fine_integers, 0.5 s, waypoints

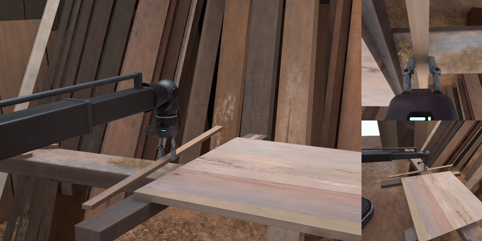R 822 615 60, 0 0 -100, -72 69 0, 26. Camera 358 -960 541, 30 93 -22, 95 -31 -2
82217,61508,6012,12384,-28854,-14,2644

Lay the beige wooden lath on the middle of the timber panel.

82213,61519,9709,12385,-28858,-30,1522
